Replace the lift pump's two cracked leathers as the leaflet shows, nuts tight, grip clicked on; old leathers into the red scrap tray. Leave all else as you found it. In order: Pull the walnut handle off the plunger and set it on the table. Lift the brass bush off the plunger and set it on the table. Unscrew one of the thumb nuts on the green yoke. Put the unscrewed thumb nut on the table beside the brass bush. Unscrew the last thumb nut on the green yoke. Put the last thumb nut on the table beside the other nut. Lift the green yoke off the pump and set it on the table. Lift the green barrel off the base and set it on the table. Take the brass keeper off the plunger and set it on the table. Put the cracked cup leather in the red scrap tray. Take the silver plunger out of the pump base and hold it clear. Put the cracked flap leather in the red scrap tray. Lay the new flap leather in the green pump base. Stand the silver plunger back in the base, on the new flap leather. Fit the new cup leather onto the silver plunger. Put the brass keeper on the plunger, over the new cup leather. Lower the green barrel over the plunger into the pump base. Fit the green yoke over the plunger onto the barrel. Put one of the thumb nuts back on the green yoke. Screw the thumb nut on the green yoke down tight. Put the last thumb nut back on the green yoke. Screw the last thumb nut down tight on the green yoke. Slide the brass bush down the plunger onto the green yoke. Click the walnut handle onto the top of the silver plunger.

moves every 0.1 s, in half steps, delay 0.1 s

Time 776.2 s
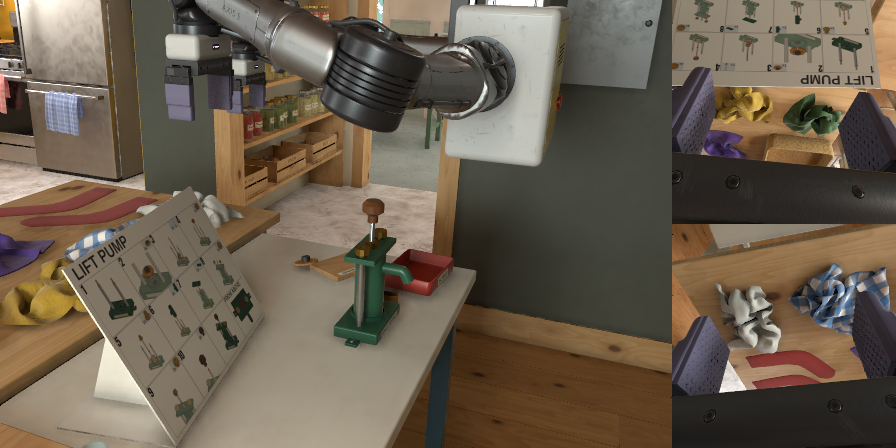C519 R450564623500600500464500407094e514528673 L452543490500600500464500407094e512522441

hold
B497500502
B488500508
B475500517
B462501526
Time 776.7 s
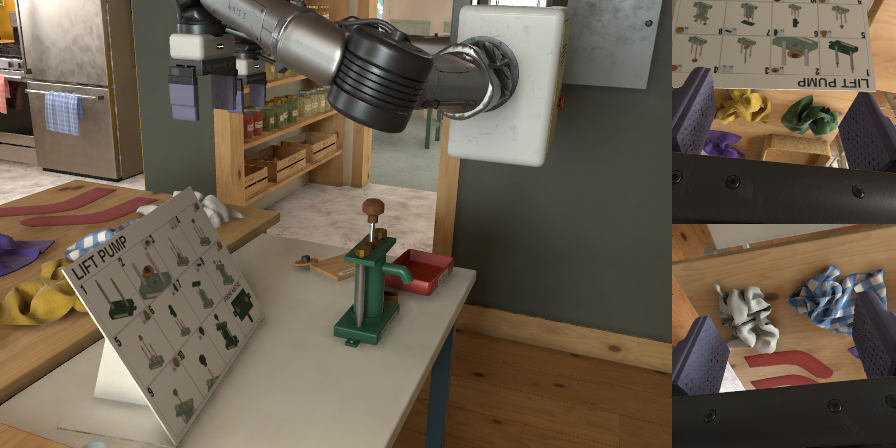C519 R451563621500600500465500406094e515528672 L455542488500600500465500406094e514522440

B451502533
B442503538
B437505541
B434508544
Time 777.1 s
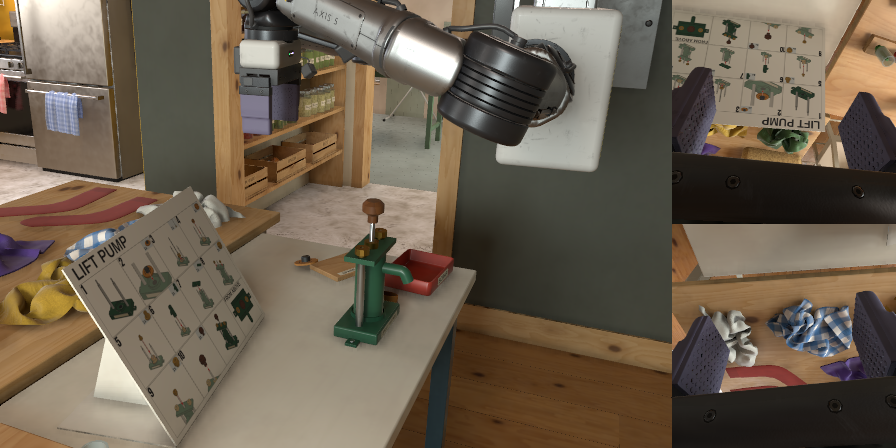C519 R468564599500600500475500403094e524528658 L484543467500600500475500403094e544522426

B434510544
B437511543
B443512539
B450512535
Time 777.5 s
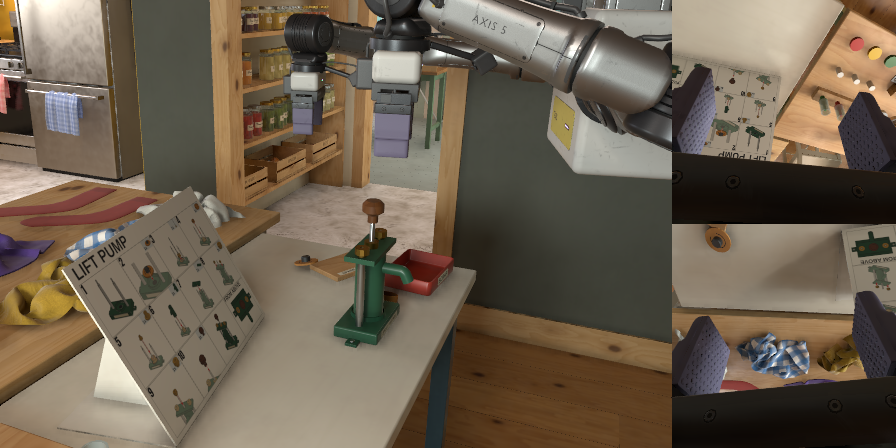C519 R491564570500600500487500401094e539528636 L524543441500600500487500401094e588522409

B460511528
B471509521
B484505512
hold
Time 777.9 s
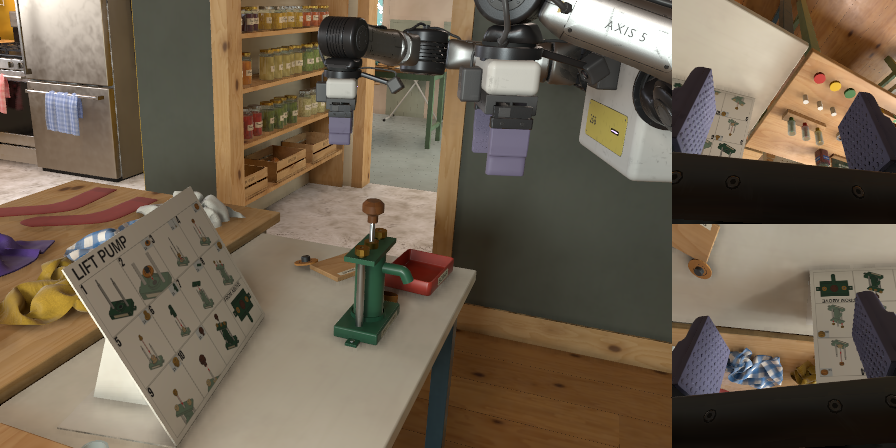C519 R505564553500600500495500400094e549528621 L548543427500600500495500400094e618523399

hold
hold
hold
hold
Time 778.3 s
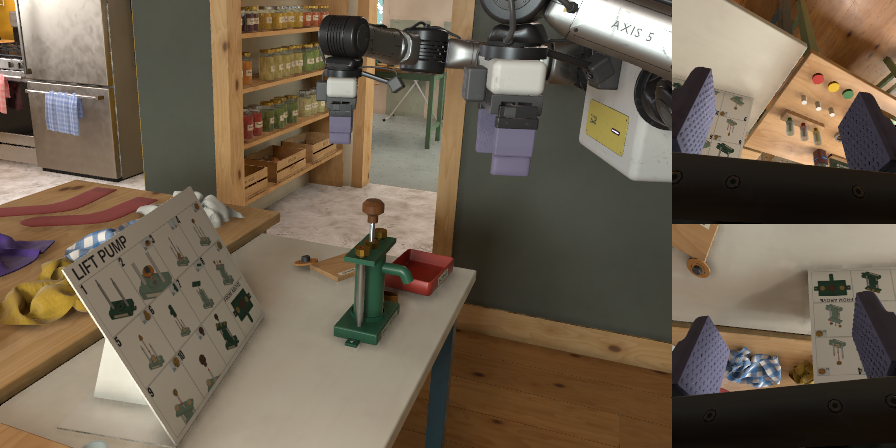C519 R504564553500600500495500400094e550528620 L548543427500600500495500400094e620522399

hold
hold
hold
R497498507501502504500
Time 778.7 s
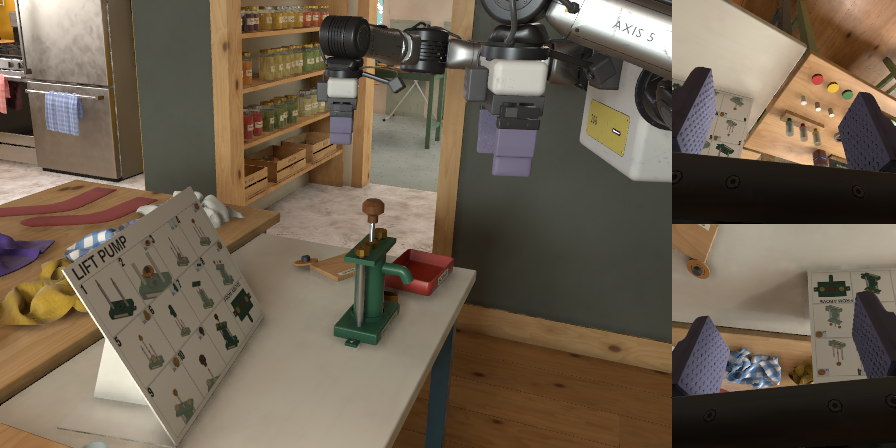C519 R505564553500600500495500400094e550528620 L548543427500600500495500400094e620522399

R488496520505504515500
R477492536509506526500
R470486551511506537500e508468542
R466478563514506545500e517458560
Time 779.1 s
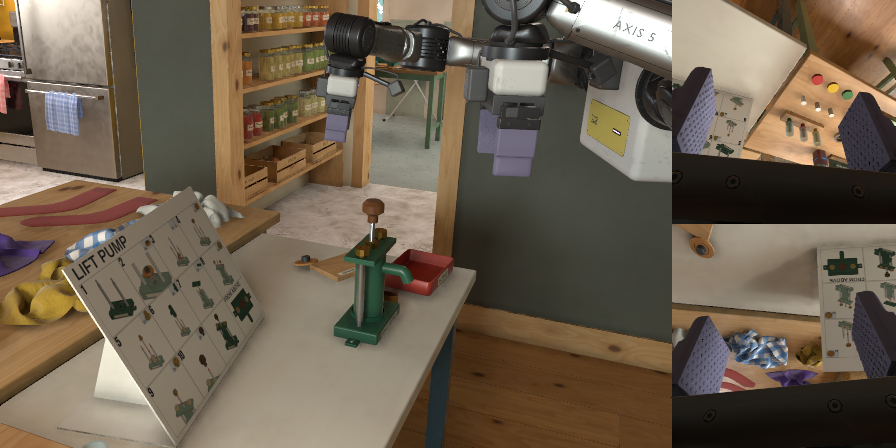C519 R502563558487599505491504400094e550527623 L548543427500600500495500400094e620522399

R463470574514506554500e522450567
R469464580511502559500e528452577
R476458581510498563500e537452584
R489456579507492560500e545452586
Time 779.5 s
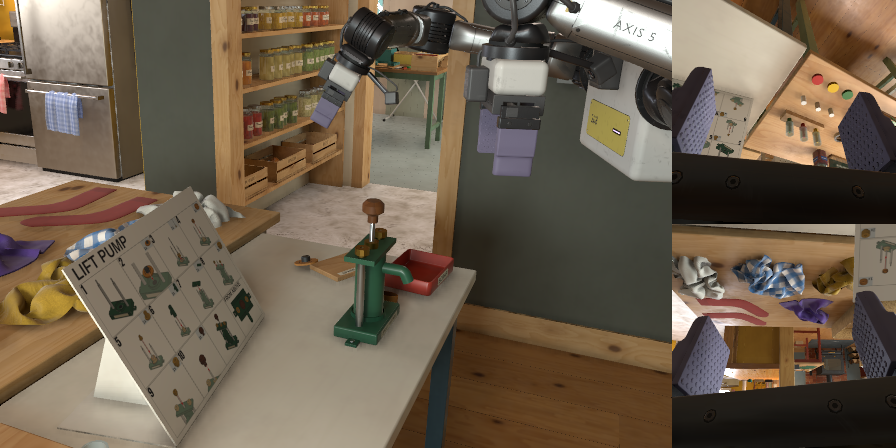C519 R495556573450585514486508401094e555517637 L548543427500600500495500400094e620522399

R505456572503486558500e553452587
R523458563502480553500e559456587
R539464550500478545500e562464583
R550472538495474538500e563472575
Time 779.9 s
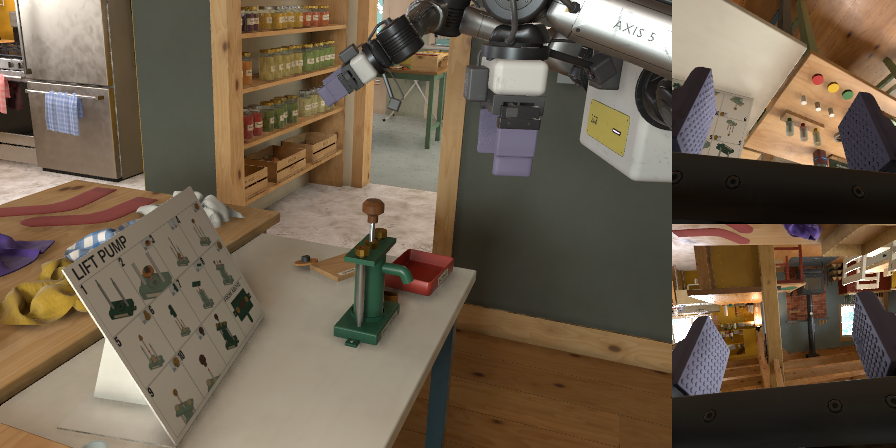C519 R497547588419557509494507400094e566508655 L548543427500600500495500400094e620522399

R558480525492472529500e563476567
R562486516494474523500e558484560
R561490510493476517500e550490546
R552494504493480513500e542492538
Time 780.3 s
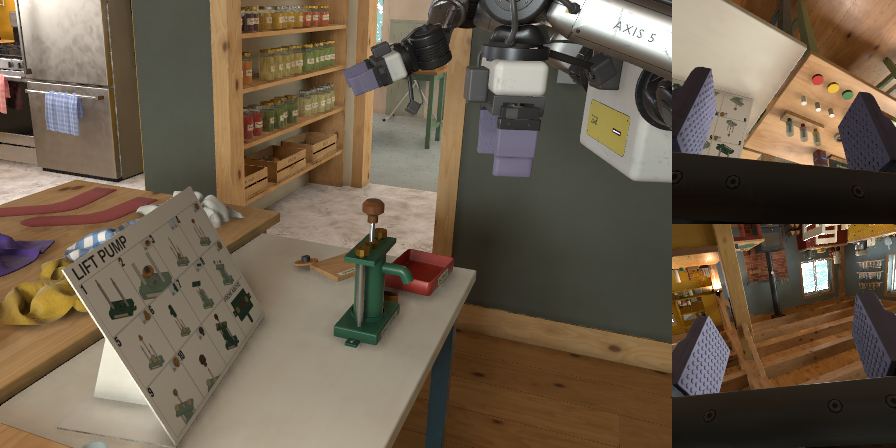C519 R509543593409539490512503401094e578503670 L548543427500600500495500400094e620523398

R540496502495486507500e530496526
R522498500495492503500e518498514
R508500500
hold
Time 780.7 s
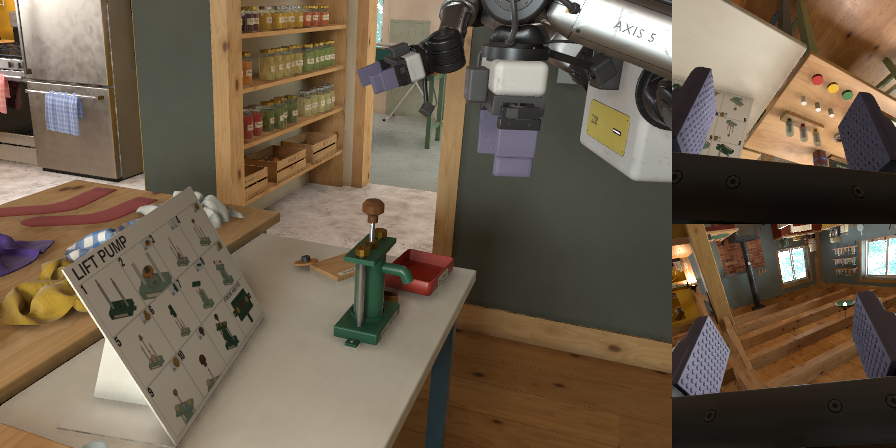C519 R517542593408534480521500402094e585502675 L548543427500600500495500400094e620522399

hold
R500500500
hold
L498500502500502500500
L495496505500506502500
L490492508498514502500
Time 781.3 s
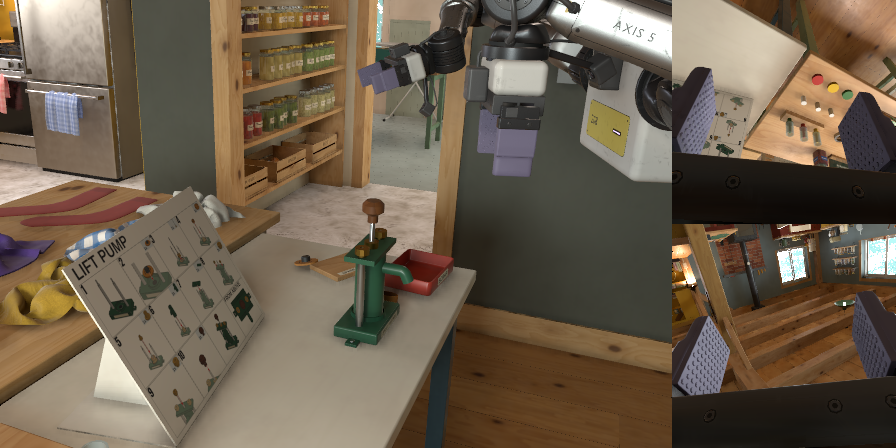C519 R517542593408534480521500402094e585502676 L548543427500600500495500400094e620522399

L483488515495522503500
L476484522495530505500
L468480527493538507500
L463476534493546507500
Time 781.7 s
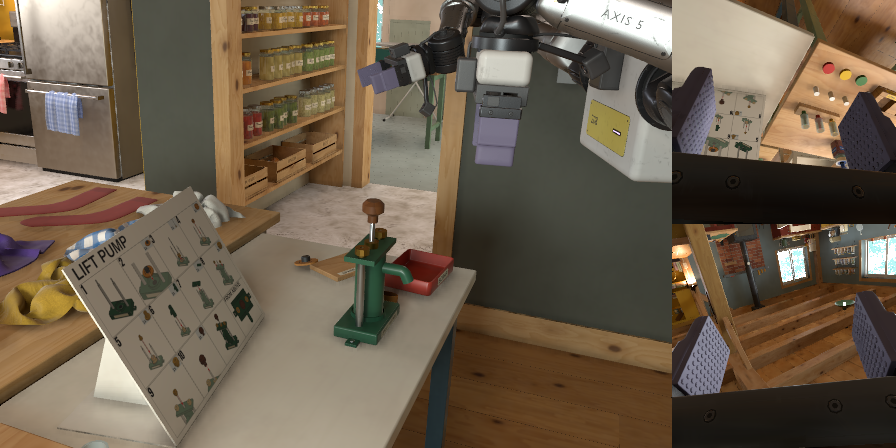C519 R517542593408534480521500402094e585502676 L545540430498600498480498402094e617519400

L459474543491554506500
L455474553488562508500
L452474562486568508500e454448528
L448476570486574508500e451444533
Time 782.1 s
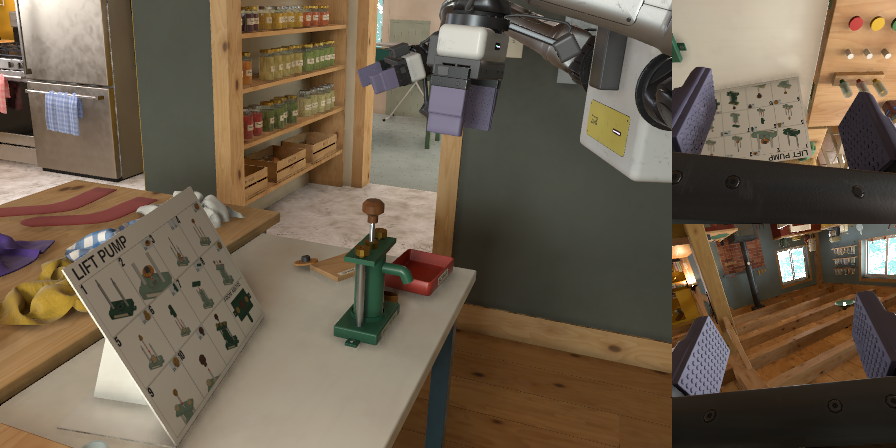C519 R517542593408534480521500402094e585502676 L536535438491599493445489417094e610510403

L446478579485580505500e446446539
L446482590483584505500e443450544
L448484600483588505500e439450552
L451488607481590505500e441454554
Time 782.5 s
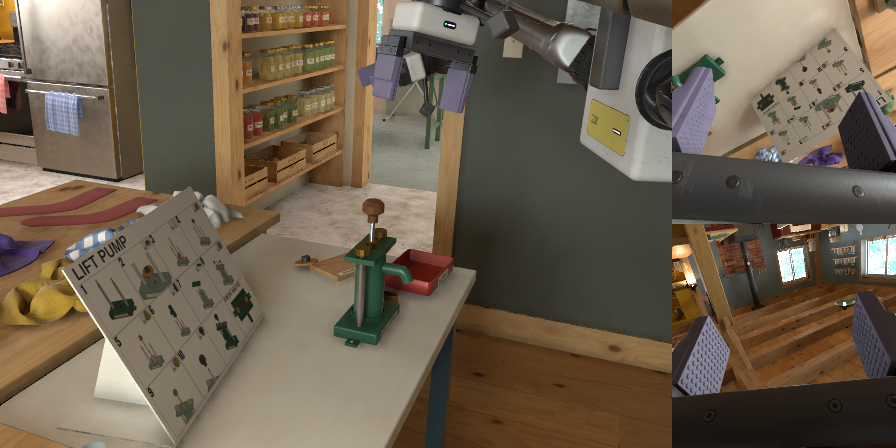C519 R517542593408534480521500402094e585502675 L525531455482598490410479462094e598499411

L456492614481592505500e438458559
L461500621479594502500e439462564
L466504626479594502500e440466568
L474510627481594503500e442472570
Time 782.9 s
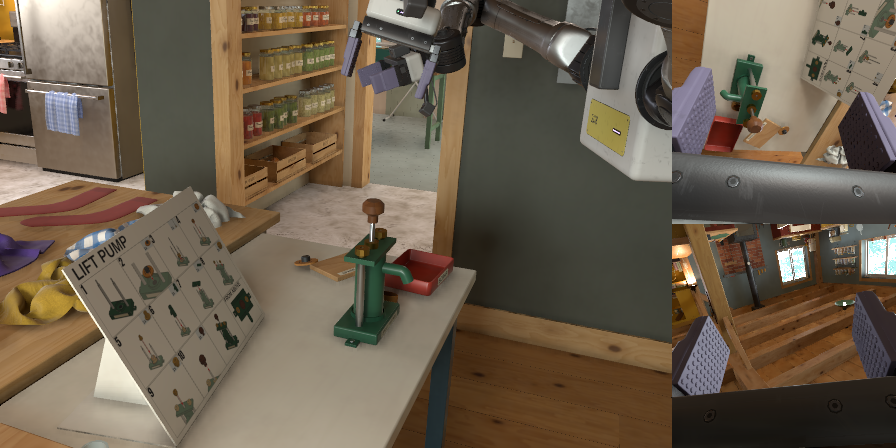C519 R517542593408534480521500402094e585501675 L516529479473596491407477529094e586489424

L480514627481592503500e446478571
L488518626481588503500e450482572
L495522623483584503500e454486571
L502522618485580503500e459490567
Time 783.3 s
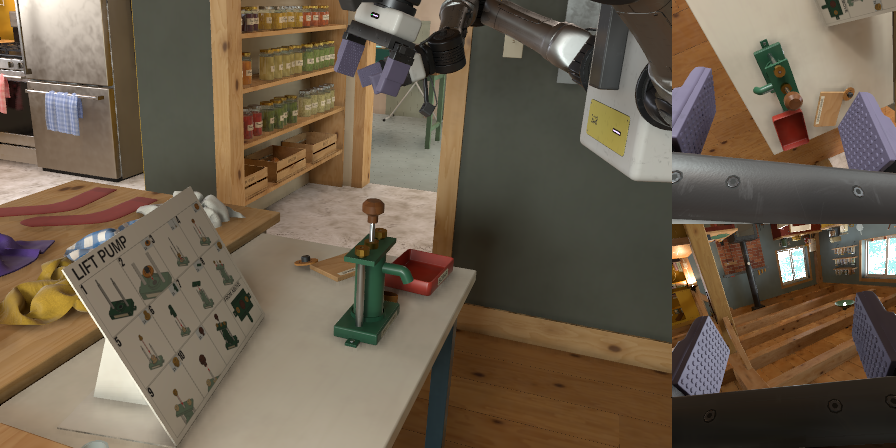C519 R517542593408534480521500402094e585502675 L512532505468595497446484583094e574484440

L508524609487574504500e463494564
L512524600489568504500e468498559
L514524588489562502500e471500554
L516520578491554502500e477500548
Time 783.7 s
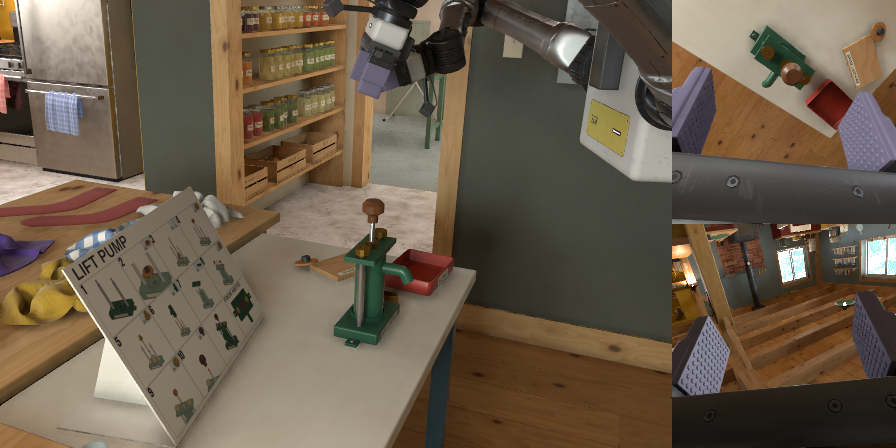C519 R517542593408534480521500402094e585502675 L513537529466594506498493600094e566483454

L514516566493544503500e482500541
L513516551496534501500e486502532
L511512537496526501500
L508506524498516502500
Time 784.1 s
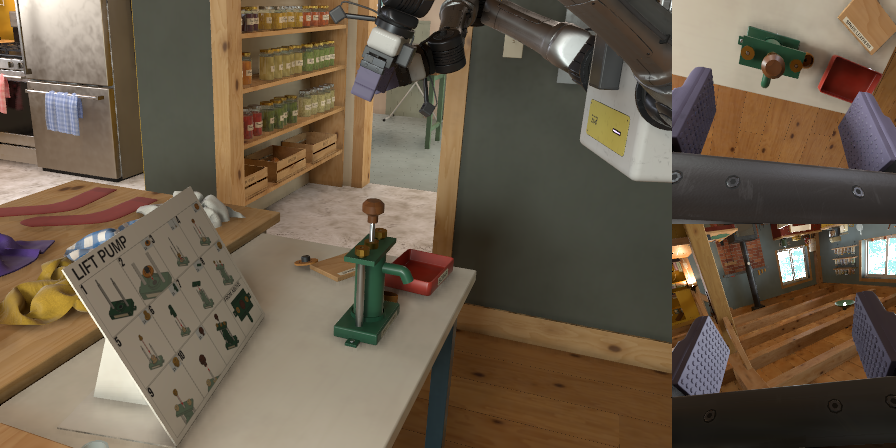C519 R517542593408534480521500402094e585502676 L516541543468594511531499595094e561483463

L504504513500508500500
hold
L500500500
hold
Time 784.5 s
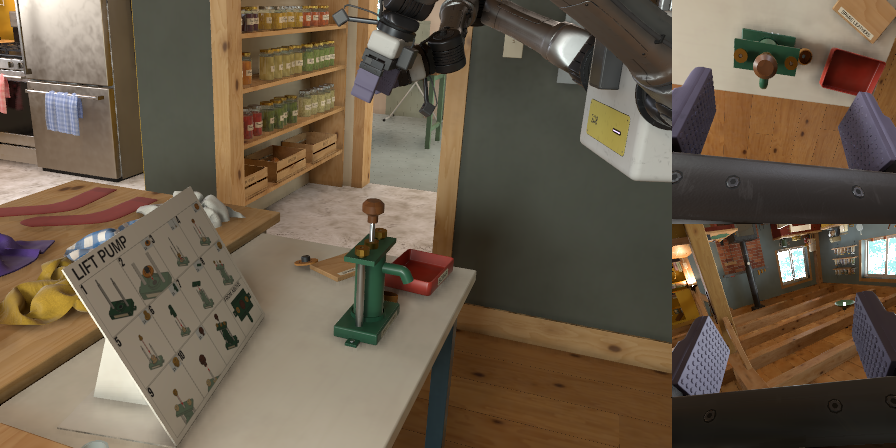C519 R517542593408534480521500402094e585502676 L517542546469594513538500592094e560483465

hold
R500502500 L500504500
R500514500e500514500 L500514500e502510500
R500528500e500530500 L500528500e502526500
R500544500e500544500 L500542498e500540500
R500552500e498550502 L500552498e498546500
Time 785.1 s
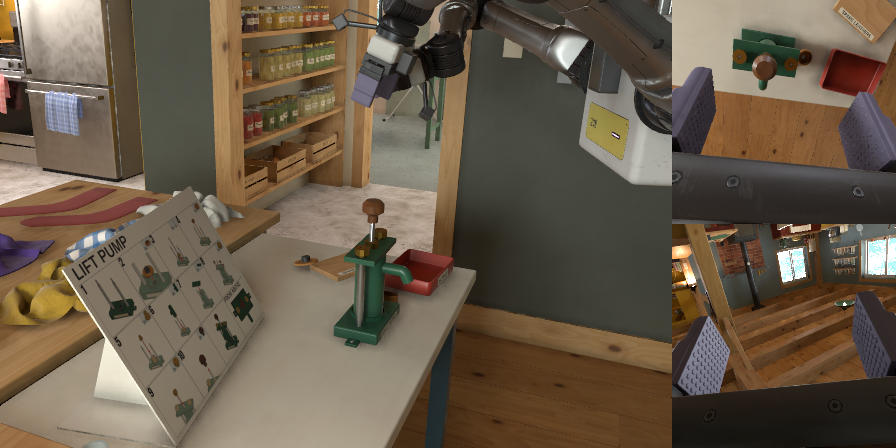C519 R517545593408534480521500402094e585505676 L517545546469594513538500592094e560486465

R500552500e498550500 L500554500e498548500
R500548500e500548500 L500550500e498548500
R500542500e500544500 L500544500e500544500
R500542500e500542500 L500540500e500542500
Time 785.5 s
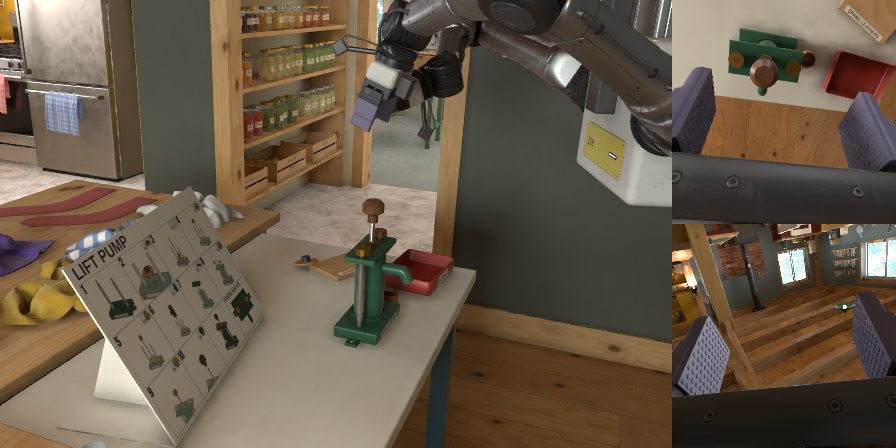C519 R517556593408534480521500402094e585515676 L517556546469594513538500592094e560496465

R500540500e502540500 L500538500e500540500
R500540500e500540500 L500540500e500542500
R500540500e500542500 L500542500e500542500
R500542500e500542500 L500542500e500542500
